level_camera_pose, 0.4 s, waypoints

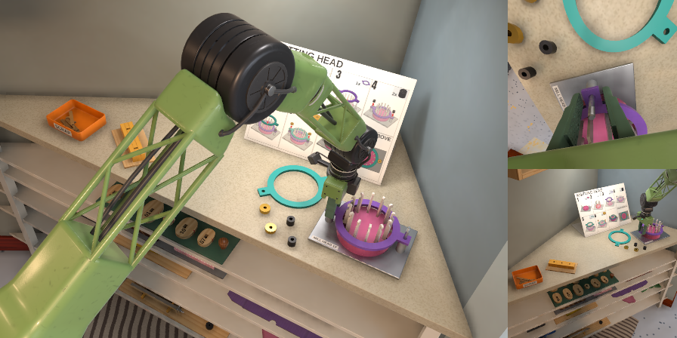R 247 957 842, 0 100 0, 47 0 88, 35. Camera 1004, 4 70 72, 100 -5 0
R562739460500600500547500588035

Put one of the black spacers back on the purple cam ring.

R561728460
